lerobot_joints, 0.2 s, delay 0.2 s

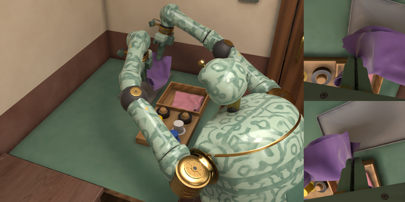R joints 129 17 -80 31 144 -128 47, 740 -213 180, 9 24 -97, 30 -93 -21, 3. L joints 132 -4 -88 46 138 -106 104, 679 -58 167, 16 -23 -96, 30 -92 27, 3. Torso joints 95. Base. Camera -252 764 955, 59 -55 -59, -69 -72 -3
{"right_j1.pos": 129.4, "right_j2.pos": 16.9, "right_j3.pos": -80.1, "right_j4.pos": 31.4, "right_j5.pos": 143.7, "right_j6.pos": -127.6, "right_j7.pos": 47.0, "right_grip.pos": 3, "left_j1.pos": 132.2, "left_j2.pos": -4.1, "left_j3.pos": -87.6, "left_j4.pos": 45.5, "left_j5.pos": 138.2, "left_j6.pos": -106.5, "left_j7.pos": 104.1, "left_grip.pos": 2, "t1.pos": 95.3, "forward.pos": 0.0, "left.pos": 0.0, "turn_left.pos": 0.0}

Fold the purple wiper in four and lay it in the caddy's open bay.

{"right_j1.pos": 127.9, "right_j2.pos": 24.6, "right_j3.pos": -78.6, "right_j4.pos": 40.8, "right_j5.pos": 143.7, "right_j6.pos": -127.1, "right_j7.pos": 45.0, "right_grip.pos": 1, "left_j1.pos": 131.9, "left_j2.pos": -4.8, "left_j3.pos": -87.9, "left_j4.pos": 51.9, "left_j5.pos": 138.8, "left_j6.pos": -102.9, "left_j7.pos": 112.6, "left_grip.pos": 0, "t1.pos": 95.3, "forward.pos": 0.0, "left.pos": 0.0, "turn_left.pos": 0.0}
